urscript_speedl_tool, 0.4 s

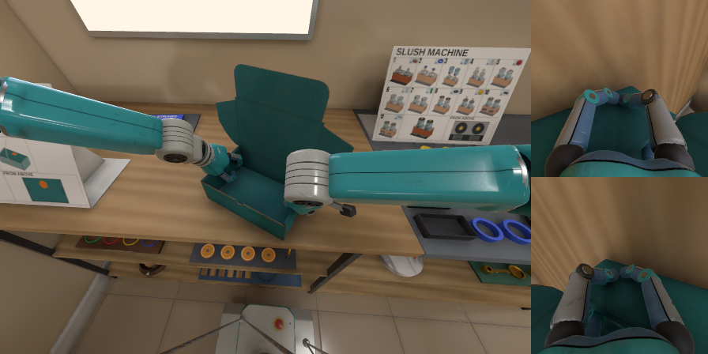R 97 385 256, 16 89 43, -93 28 -23, 11, tips 0 -10 117, 10 0 123, 0 14 122, -13 0 122. L -105 394 378, 34 82 46, -32 -36 88, 11, tips 0 7 118, 8 0 119, 0 -18 118, -20 0 120. Base. Head 4 49. Camera 1221, 0 76 65, 100 0 0

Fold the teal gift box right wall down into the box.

speedl(in_tool([0.002, 0.003, -0.004, 0.02, -0.09, 0.02]), a=5) # right
rq_move(255) # right
set_thumb([0.000, -0.013, 0.009]) # right
set_index([0.035, 0.000, 0.045]) # right
set_middle([0.000, 0.034, 0.035]) # right
set_ring([-0.034, 0.000, 0.036]) # right
speedl(in_tool([0.000, 0.000, 0.000, 0.00, 0.00, 0.00]), a=5) # left
rq_move(254) # left
set_thumb([0.000, 0.000, 0.000]) # left
set_index([-0.002, 0.000, 0.000]) # left
set_middle([0.000, 0.003, 0.000]) # left
set_ring([0.000, 0.000, 0.000]) # left
set_base([0.000, 0.000, 0.000])
set_head([0.00, 0.00])
